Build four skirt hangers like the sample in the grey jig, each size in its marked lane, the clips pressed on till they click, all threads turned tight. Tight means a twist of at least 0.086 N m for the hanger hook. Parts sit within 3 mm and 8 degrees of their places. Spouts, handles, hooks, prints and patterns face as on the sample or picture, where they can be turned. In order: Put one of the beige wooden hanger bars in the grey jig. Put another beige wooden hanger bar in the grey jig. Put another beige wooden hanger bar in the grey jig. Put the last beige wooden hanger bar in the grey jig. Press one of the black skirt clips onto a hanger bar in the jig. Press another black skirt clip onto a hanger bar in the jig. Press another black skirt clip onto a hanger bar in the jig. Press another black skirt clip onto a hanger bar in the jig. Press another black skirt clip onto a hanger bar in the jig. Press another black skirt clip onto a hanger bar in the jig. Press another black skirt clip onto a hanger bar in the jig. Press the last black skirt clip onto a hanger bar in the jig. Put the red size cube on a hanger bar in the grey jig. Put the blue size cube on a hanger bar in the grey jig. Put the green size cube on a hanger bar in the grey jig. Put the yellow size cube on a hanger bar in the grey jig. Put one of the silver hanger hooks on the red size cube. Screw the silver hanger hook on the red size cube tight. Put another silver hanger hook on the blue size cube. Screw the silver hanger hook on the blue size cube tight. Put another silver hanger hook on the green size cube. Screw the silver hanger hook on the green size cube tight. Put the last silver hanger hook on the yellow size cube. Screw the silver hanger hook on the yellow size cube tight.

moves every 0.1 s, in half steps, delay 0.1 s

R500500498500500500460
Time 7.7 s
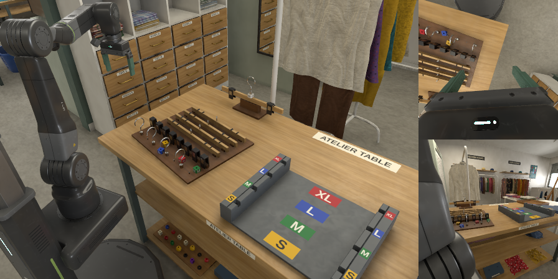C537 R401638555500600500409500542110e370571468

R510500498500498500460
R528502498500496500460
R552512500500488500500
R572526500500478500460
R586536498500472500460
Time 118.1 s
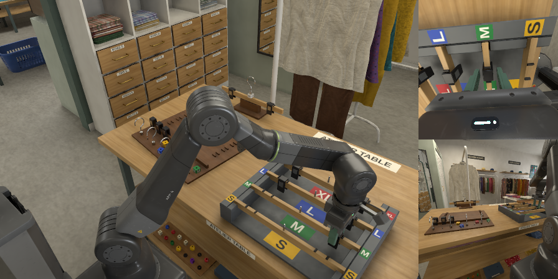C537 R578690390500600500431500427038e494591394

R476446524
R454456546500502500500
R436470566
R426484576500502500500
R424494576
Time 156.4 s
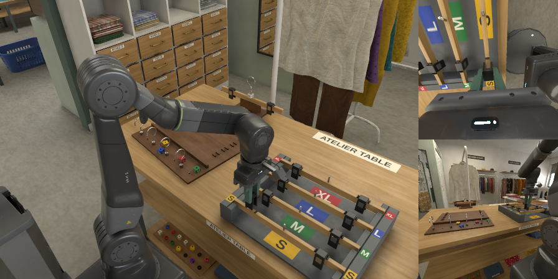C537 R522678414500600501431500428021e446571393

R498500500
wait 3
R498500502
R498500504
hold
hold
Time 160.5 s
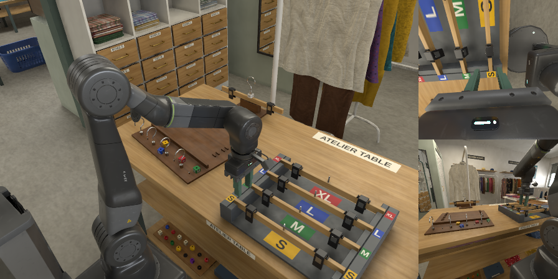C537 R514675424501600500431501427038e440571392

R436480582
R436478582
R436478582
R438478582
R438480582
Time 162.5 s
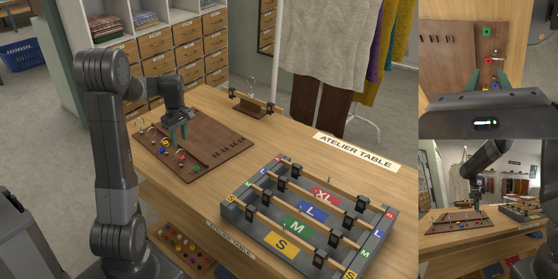C537 R462685493500600500431500427038e435576420

R500538498
R500524498
R500510498
R500502498
hold
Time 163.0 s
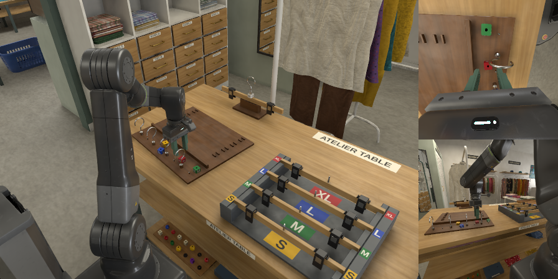C537 R461695494500600500432500427038e436578426

hold
hold
hold
R500498496
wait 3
R502512498
R502526498
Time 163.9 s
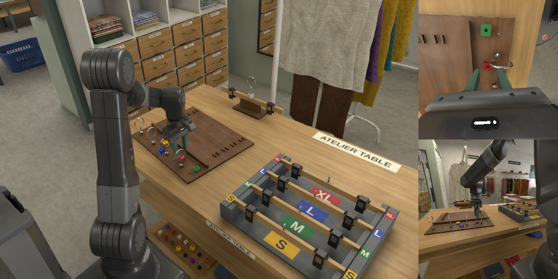C537 R462695493500600500432500427038e436578426

R502532500
R500530500
R500526498
R500520496
R500510498
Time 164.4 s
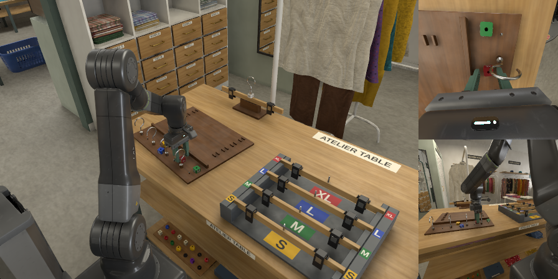C537 R462703493500600500432500427038e437580431

hold
hold
R500498498502502500462
hold
R500500498500500500500
hold
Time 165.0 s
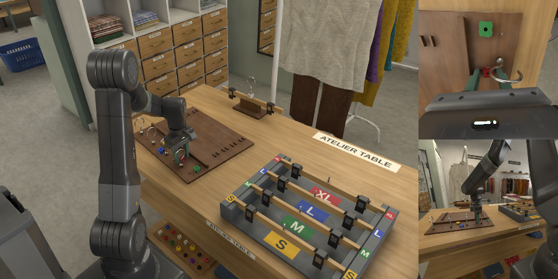C537 R462704493500600500431500427038e437581432

hold
R500498498
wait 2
R500478498
R500454498
R502428496
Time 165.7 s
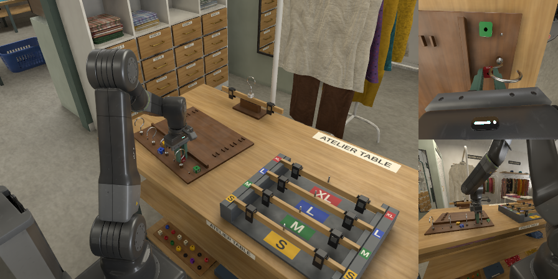C537 R462703493500600500432500427021e437580431

R504410496
R510398494
R516396492
R526400488
R536406482
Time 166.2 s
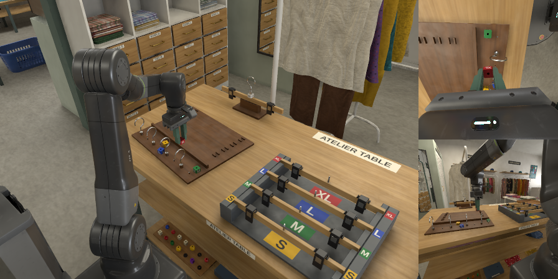C537 R464678492500600500432500427021e435575416

R554420476
R572438468
R586468462
R594494460
R596506460
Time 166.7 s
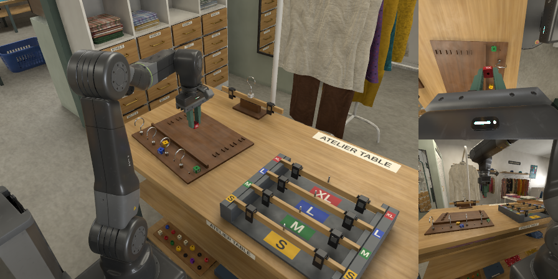C537 R481659485500600500432500427021e438573408

R596510458
R596512458
R596512458
R596510458
R596512458
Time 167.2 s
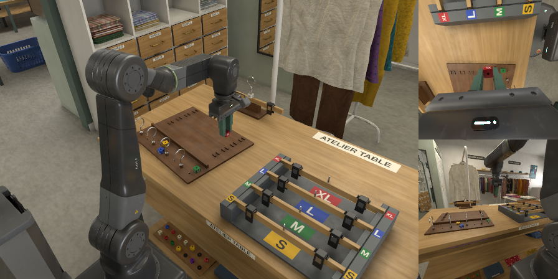C537 R508662474500600500432500427021e447574410

R596510460
R594510460
R594512458
R596512458
R596510458
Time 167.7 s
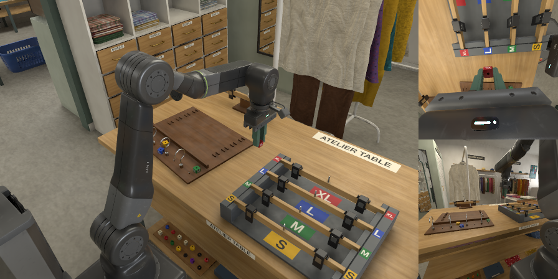C537 R535665462500600500432500427021e461579414

R594510458500502498500
R594510458
R594510458
R592510460500500500500
R590512460
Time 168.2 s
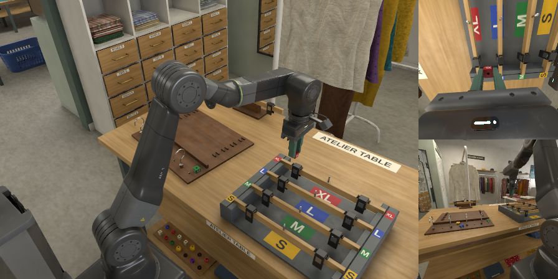C537 R562668451500600500431500428021e479587416

R582516464
R570520468
R554524476
R538526482
R522524490
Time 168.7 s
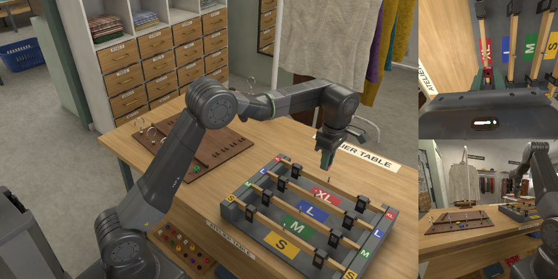C537 R584674442499600500431500428021e496598417

R508520496
R500510500
hold
hold
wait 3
R496496502
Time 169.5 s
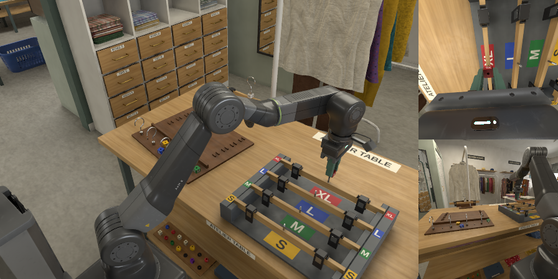C537 R587678440500600500431500428021e499601417

hold
R496498500
hold
hold
R496506500
R496514500
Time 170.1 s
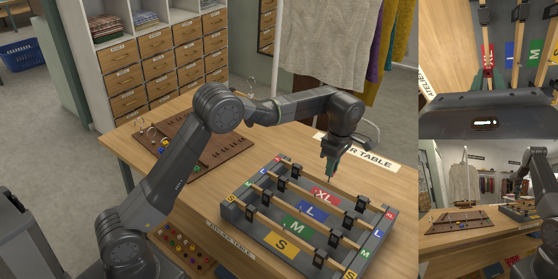C537 R587678440500600500431500428021e499601417

R496518502
R496518500
R498518500
R498518500
R498520500
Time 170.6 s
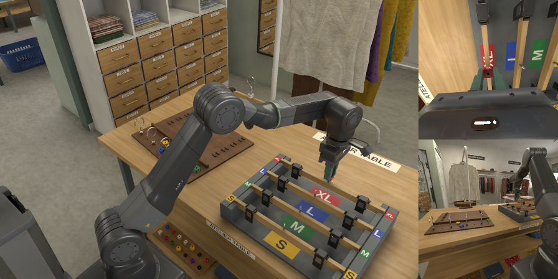C537 R586683441500600500431500428021e500602418

R496516500
R498508500
R498500500
hold
hold
R498498500500500500517
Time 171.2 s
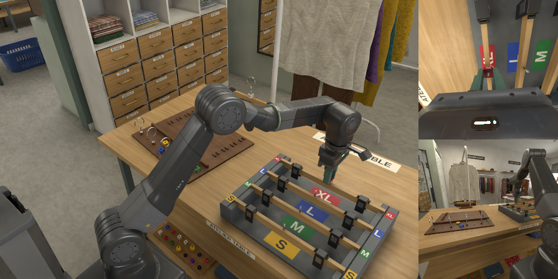C537 R586687441500600500431500428021e500602418

hold
hold
hold
hold
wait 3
R498476498
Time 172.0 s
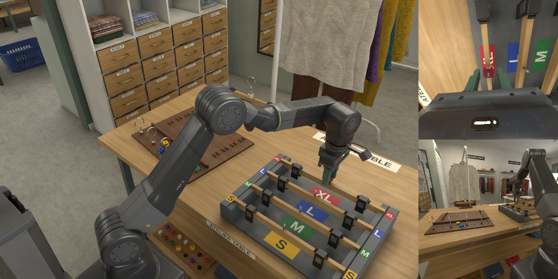C537 R587687441500600500431500428038e500603418

R494454500500500498494
R476438508
R456434520500498500500
R432444530500496500500
R412458538500496500500
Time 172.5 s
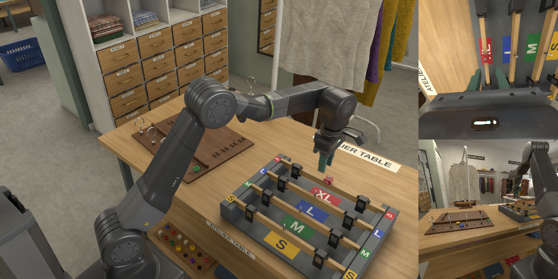C537 R580673444501600500432501427032e494597417

R402470542500496502500
R400480544500496502500
R400484546500496500500
R400484546500496500500
R398484544500496500500
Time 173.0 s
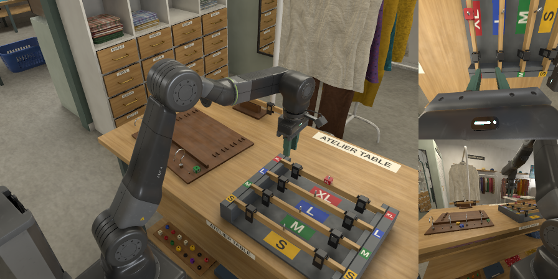C537 R553667456501600500435501424032e475585417

R400484544500496500500
R400484544500496502500
R400484544500496502500
R400484544500496500500
R400484544500496500500
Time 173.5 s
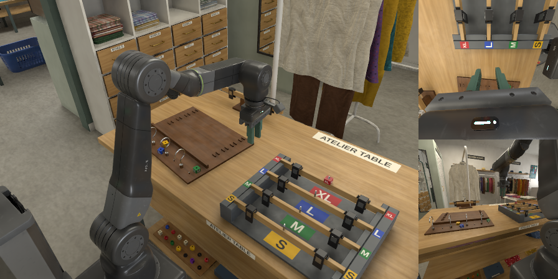C537 R526663469501600500438500422032e457578414

R400486544500496502500
R400486542502496502500
R400484542502496502500
R400484544500496500500
R402484544500496500500
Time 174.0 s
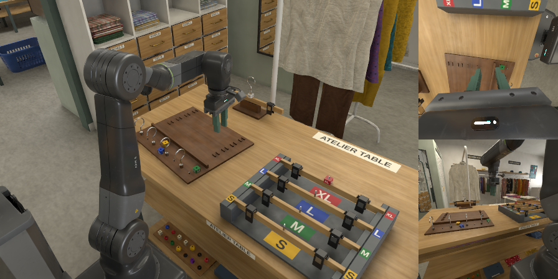C537 R498659481501600500441500419032e445574411

R402486544500496502500
R402486544500496502500
R402484544502496500500
R402484542502496500500
R402486542500496502500
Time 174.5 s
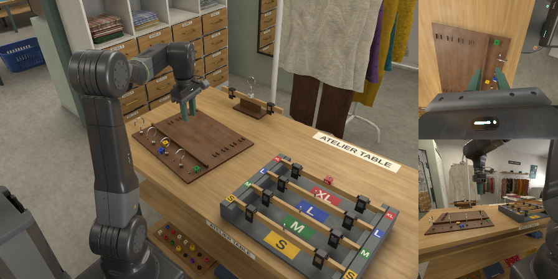C537 R470655494501600500444501417032e437573411

R402498544500496502500
R406512542500496502500
R420542536500496502500
R436572530502496502500
R454590520502496500500
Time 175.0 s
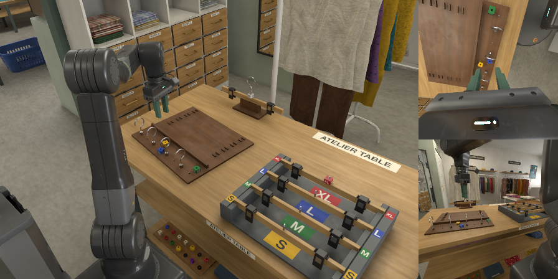C537 R445661505501600500447500415032e430575417

R470598512500496500500
R482594506500496502500
R490586502502496502500
R496572500
R498556498500498500500
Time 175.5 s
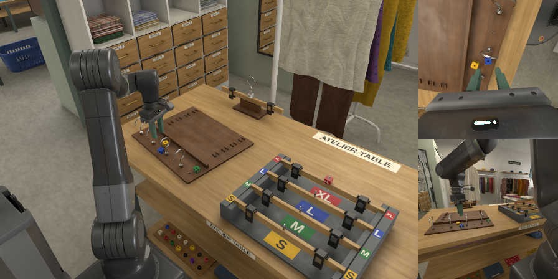C537 R439686508500600500450500413032e428579429

R500540498
R500526498
R502512498
hold
hold
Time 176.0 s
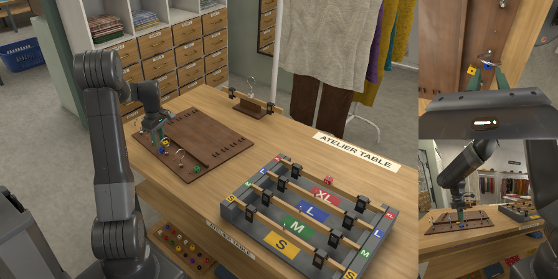C537 R439695509500600500451500413032e427582435

hold
R500498498
hold
R502498496
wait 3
R502512498
R502526498500498500500
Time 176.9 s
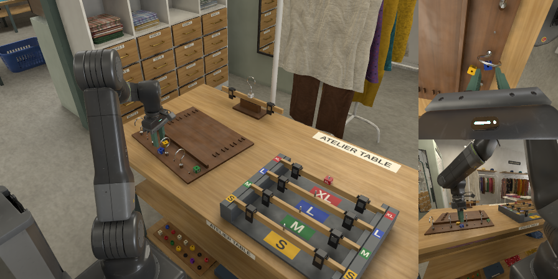C537 R439695508500600500451500413032e427582434

R502532498
R500530498
R500526498
R500520498
R502510496
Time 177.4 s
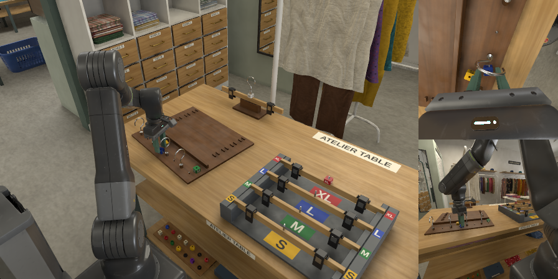C537 R439703509500600500452500412032e427584439

hold
R500498498
R500498498502500500468
hold
hold
